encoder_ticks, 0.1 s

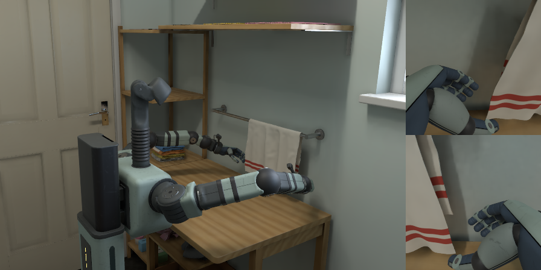R joints 115 40 44 75 -3 -13 3, 697 -171 100, 19 84 -52, 98 -22 0, 50, tips 12 8 104, 18 71 105, 3 71 105, -11 71 102. L joints 102 48 75 72 19 -17 -16, 695 200 116, 18 -84 -50, -98 -21 0, 50, tips 13 -8 104, 18 -71 105, 3 -70 105, -11 -71 102. Torso joints 518. Base. Camera -530 -1229 726, 55 80 -25, 82 -57 1
3362,2499,2544,2903,2015,1902,2082,50,12,8,104,18,71,105,3,71,105,-11,71,102,3214,2596,2903,2864,2269,1858,1866,50,13,-8,104,18,-71,105,3,-70,105,-11,-71,102,518,0,0,2048

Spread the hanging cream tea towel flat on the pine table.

3347,2483,2548,2899,2010,1918,2086,50,13,9,104,18,71,105,3,71,105,-11,71,102,3202,2583,2902,2859,2259,1867,1868,50,13,-8,104,18,-71,105,3,-71,105,-10,-71,102,518,0,0,2048
